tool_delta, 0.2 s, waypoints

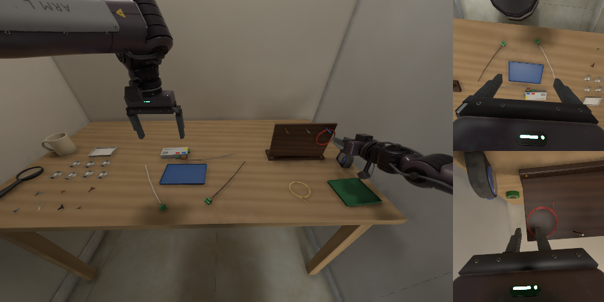R 474 357 533, -2 31 95, -100 0 -2, 30. L -194 243 397, 0 100 0, -100 0 -2, 110. Base. Camera 1289, 0 61 79, 100 0 0

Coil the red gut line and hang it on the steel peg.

R500498520500500500500 L500500500 B500500500
